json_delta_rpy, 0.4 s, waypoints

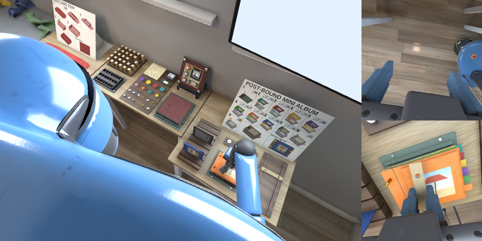R 394 -51 91, 0 -1 -100, -11 -99 0, 17. L 258 698 200, 0 0 -100, 0 -100 0, 94. Base. Camera 85 35 938, 40 25 -88, 54 -84 0

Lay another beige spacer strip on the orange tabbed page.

{"right": {"position": {"x": -5.3, "y": 18.5, "z": 0.6}, "rotation": {"roll": 0.3, "pitch": 0.2, "yaw": 7.2}, "grip": 0.00}, "left": {"position": {"x": -0.1, "y": 0.0, "z": 0.0}}, "base": {"forward": 0.1, "left": 0.0, "turn_left": 0.0}}
